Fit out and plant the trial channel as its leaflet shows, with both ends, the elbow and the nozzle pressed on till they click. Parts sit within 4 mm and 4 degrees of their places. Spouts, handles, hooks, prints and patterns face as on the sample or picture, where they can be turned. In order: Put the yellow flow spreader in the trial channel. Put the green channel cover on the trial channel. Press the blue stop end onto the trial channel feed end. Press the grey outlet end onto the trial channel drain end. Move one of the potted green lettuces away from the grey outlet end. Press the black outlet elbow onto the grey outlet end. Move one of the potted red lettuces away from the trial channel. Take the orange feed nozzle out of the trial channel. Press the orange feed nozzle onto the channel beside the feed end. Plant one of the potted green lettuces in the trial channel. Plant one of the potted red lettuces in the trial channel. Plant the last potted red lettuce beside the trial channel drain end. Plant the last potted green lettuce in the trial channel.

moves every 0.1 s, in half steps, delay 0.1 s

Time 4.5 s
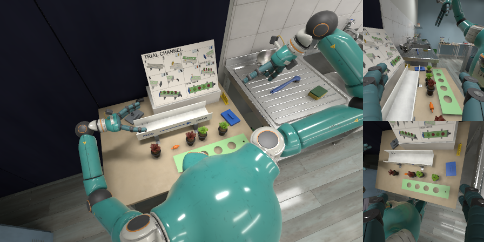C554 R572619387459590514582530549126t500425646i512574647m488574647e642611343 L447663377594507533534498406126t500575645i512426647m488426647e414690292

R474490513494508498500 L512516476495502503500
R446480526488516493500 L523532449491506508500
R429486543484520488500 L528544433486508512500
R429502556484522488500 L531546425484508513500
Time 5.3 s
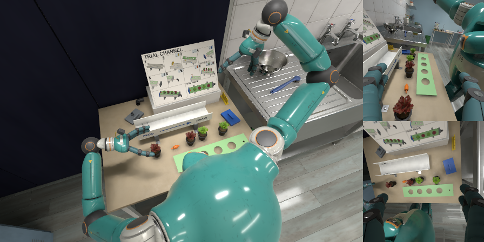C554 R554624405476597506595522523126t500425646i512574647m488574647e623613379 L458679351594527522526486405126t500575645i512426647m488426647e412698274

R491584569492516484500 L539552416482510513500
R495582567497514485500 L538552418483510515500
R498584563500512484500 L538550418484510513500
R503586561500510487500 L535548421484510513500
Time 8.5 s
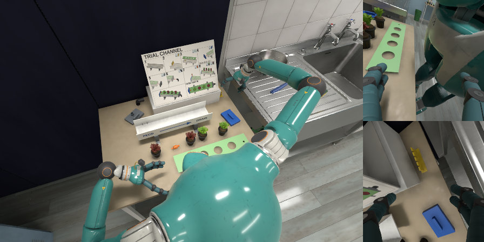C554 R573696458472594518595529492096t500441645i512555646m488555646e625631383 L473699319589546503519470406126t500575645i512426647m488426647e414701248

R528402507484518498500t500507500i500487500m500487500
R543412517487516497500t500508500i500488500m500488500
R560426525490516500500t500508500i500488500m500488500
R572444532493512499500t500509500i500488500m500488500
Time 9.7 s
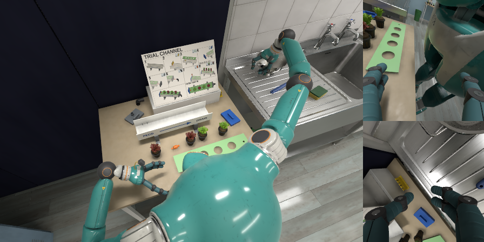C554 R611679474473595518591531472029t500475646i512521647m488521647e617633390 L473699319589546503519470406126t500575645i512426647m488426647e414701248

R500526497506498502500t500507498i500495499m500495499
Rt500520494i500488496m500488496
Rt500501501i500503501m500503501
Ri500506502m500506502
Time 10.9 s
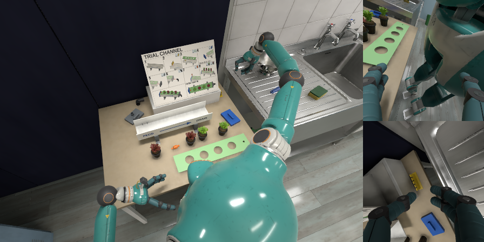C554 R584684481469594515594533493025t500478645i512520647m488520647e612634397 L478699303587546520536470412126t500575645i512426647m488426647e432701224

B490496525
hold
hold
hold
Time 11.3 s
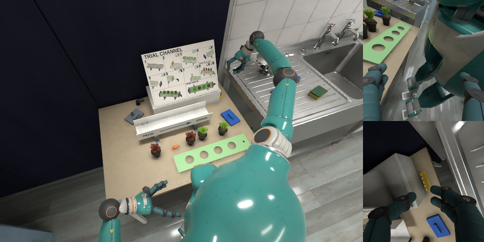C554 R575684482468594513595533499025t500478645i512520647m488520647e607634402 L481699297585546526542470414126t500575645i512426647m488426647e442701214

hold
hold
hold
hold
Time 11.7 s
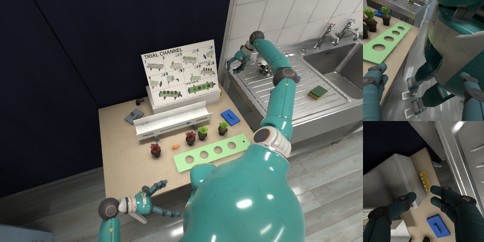C554 R575684482468594513594533498025t500478645i512520647m488520647e607634402 L481699298585546526542470414126t500575645i512426647m488426647e442701214

hold
R497530495505496504500
R493560489508492509500
R488582486513488516500
R486590486515482520500
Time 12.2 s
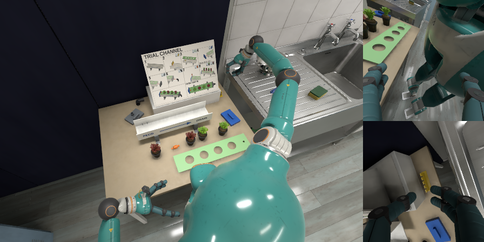C554 R574690481465592514594535502025t500478645i512520647m488520647e611635400 L481699298585546526542470414126t500575645i512426647m488426647e442701214

R486590486517480521500
R485580490515480520500
R487564494512484514500
R487546497507490511500
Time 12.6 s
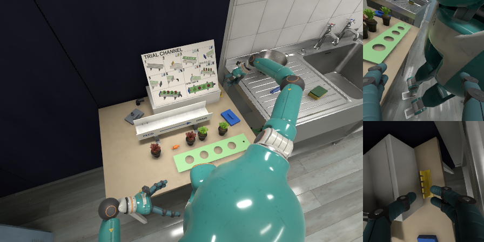C554 R570709478449584518586547520025t500478645i512520647m488520647e616642397 L481699298585546526542470414126t500575645i512426647m488426647e442701214

R490524500503496505500
hold
R500500500
hold
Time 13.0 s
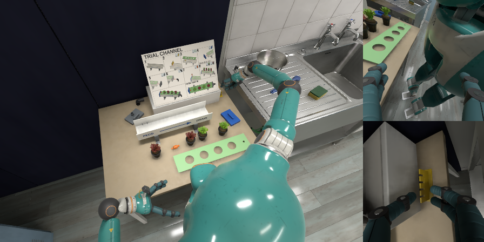C554 R568715478445581518582550526025t500478645i512520647m488520647e616648397 L481699298585546526542470414126t500575645i512426647m488426647e442701214

R499502502
R489512507
R478524511
R473532512
R474536510
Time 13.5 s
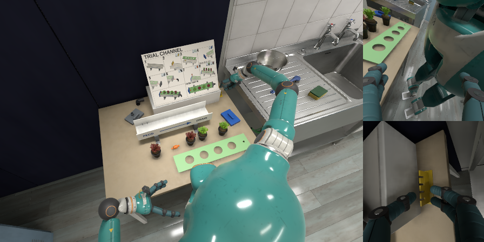C554 R566718479445581518582551526025t500478645i512520647m488520647e614651398 L481699298585546526542470414126t500575645i512426647m488426647e442701214

R479530507
R486522504
R493512502
hold
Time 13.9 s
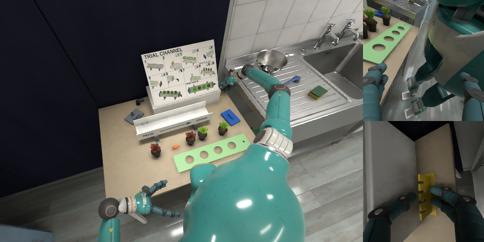C554 R561724481445581518582550526025t500478645i512520647m488520647e609656400 L481699298585546526542470414126t500575645i512426647m488426647e442701214

hold
hold
Rt500505500i500494500m500494500
hold
Rt500505500i500494500m500494500
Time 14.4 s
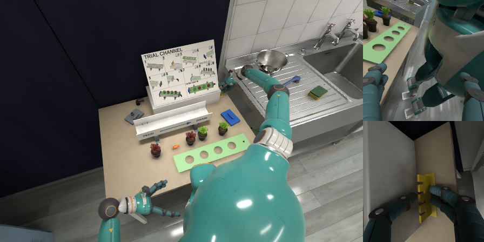C554 R561725481445581518582550526020t500481645i512518647m488518647e609657400 L481699298585546526542470414126t500575645i512426647m488426647e442701214

Rt500505500i500494500m500494500
Rt500505500i500494500m500494500
Rt500505500i500494500m500494500
Rt500505500i500494499m500494499
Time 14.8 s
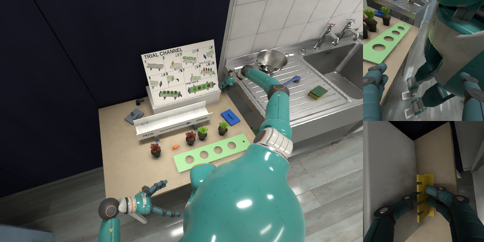C554 R561725481445581518582550526008t500486645i512511647m488511647e609657400 L481699298585546526542470414126t500575645i512426647m488426647e442701214

Rt500503500i500494499m500499499
Rt500510495i500492496m500492496
Rt500520489i500486492m500484492
Rt500526484i500480489m500478489
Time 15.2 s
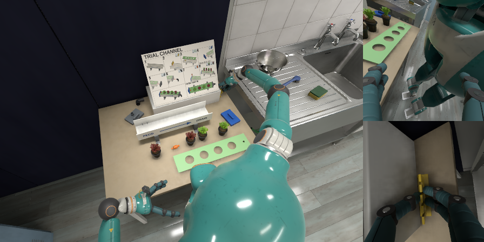C554 R561725481445581518582550526000t500490645i512507646m488508646e609657400 L481699298585546526542470414126t500575645i512426647m488426647e442701214

Rt500524485
R500488500i500480489
R501468498
R509442492494498498500
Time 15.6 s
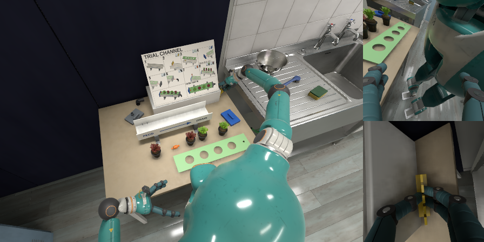C554 R561723481445581518582550526000t500492644i512506646m488507646e609656400 L481699298585546526542470414126t500575645i512426647m488426647e442701214

R521426481483494492500
R530416472476490488500
R536412465474488487500
R537412457476488486500
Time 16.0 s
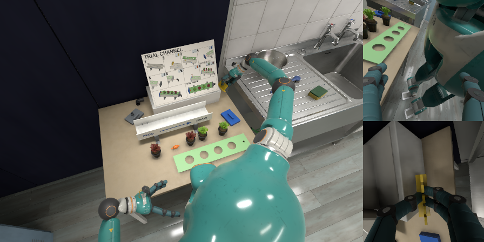C554 R566707476449586505584548523000t500492644i512506646m488507646e610647401 L481699298585546526542470414126t500575645i512426647m488426647e442701214

R532412454478488485500
R510414449481490485500
R482418442484490485500
R455428441486492486500
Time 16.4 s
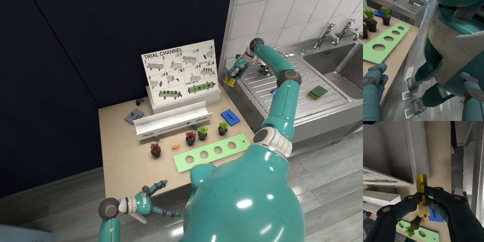C554 R571688465459591489588542523000t500492644i512506646m488507646e611636400 L481699298585546526542470414126t500575645i512426647m488426647e442701214

R437442444487492487500
R422452448490492487500
R413462451493494489500
R408470452496494489500
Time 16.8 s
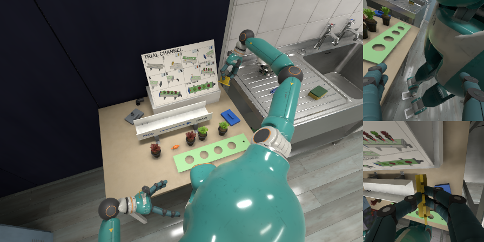C554 R557676453470593480590535525000t500492644i512506646m488507646e610630400 L481699298585546526542470414126t500575645i512426647m488426647e442701214

R406478451496494489500
R405486452497496490500
R405492452500496490500
R406496451502496491500
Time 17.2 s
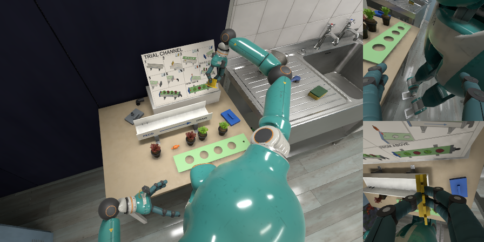C554 R536672443478595477592528527000t500492644i512506646m488507646e601632404 L481699298585546526542470414126t500575645i512426647m488426647e442701214

R405502449503498493500
R405506449505498494500
R405510449507498495500
R408512449508498496500e437506511
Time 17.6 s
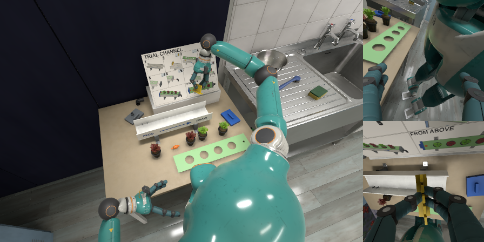C554 R516672432485597480593521530000t500492644i512506646m488507646e589636408 L481699298585546526542470414126t500575645i512426647m488426647e442701214

R408516449508500496500
R409516450510500497500
R408518449510500500500
R409522448510502500500
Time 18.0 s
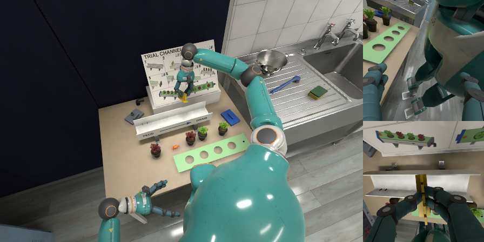C554 R495675422487598487593516532000t500492644i512506646m488507646e574638410 L481699298585546526542470414126t500575645i512426647m488426647e442701214

R410524449512502502500
R409524450512502504500
R410524449511502506500
R412526450512502507500
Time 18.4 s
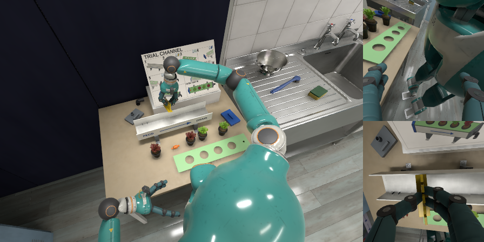C554 R475681411485599496594515532000t500492644i512506646m488507646e558641409 L481699298585546526542470414126t500575645i512426647m488426647e442701214

R410526449514502508500
R412528450513504510500
R415528453511504512500
R427528460510502510500
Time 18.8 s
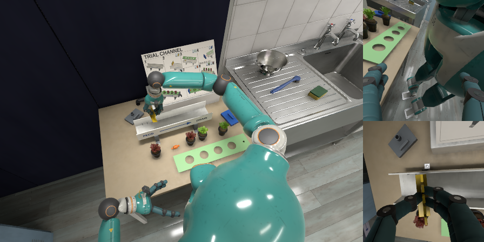C554 R456686400479598506593518531000t500492644i512506646m488507646e543644404 L481699298585546526542470414126t500575645i512426647m488426647e442701214

R444528468507502508500
R465518480503502505500
R486508492
hold
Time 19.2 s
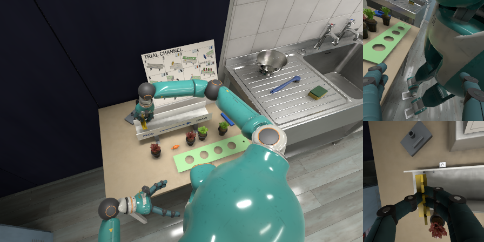C554 R445691395475596510593521531000t500492644i512506646m488507646e533647400 L481699298585546526542470414126t500575645i512426647m488426647e442701214

hold
hold
R499512504500502490500
R498522509499504482500
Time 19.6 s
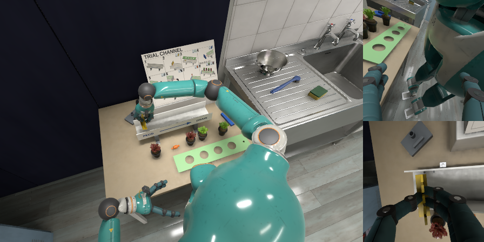C554 R445691395475596510593520531000t500492644i512506646m488507646e533647400 L481699298585546526542470414126t500575645i512426647m488426647e442701214

R497522510500502484500
R498518509502502494500
R500518503509502502500
R502524497515504504500
